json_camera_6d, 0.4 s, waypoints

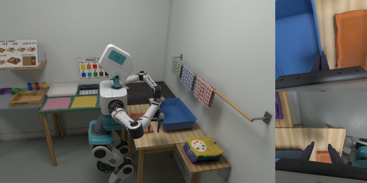R 124 308 1481, -3 83 56, -100 0 -5, 60. L 182 210 1746, 7 88 46, -97 16 -16, 3. Base. Camera 1024, 2 -90 -44
{"right": {"position": [0.124, 0.308, 1.481], "rotation": [0.038, 0.559, -0.828, -0.999, 0.000, -0.046], "gripper": 0.060}, "left": {"position": [0.182, 0.210, 1.746], "rotation": [0.212, 0.439, -0.873, -0.975, 0.158, -0.157], "gripper": 0.003}, "base": [0.000, 0.000, 0.000]}

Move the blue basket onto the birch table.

{"right": {"position": [0.124, 0.308, 1.481], "rotation": [0.038, 0.560, -0.828, -0.999, 0.000, -0.046], "gripper": 0.060}, "left": {"position": [0.187, 0.232, 1.743], "rotation": [0.185, 0.439, -0.879, -0.980, 0.155, -0.129], "gripper": 0.000}, "base": [0.000, 0.000, 0.000]}
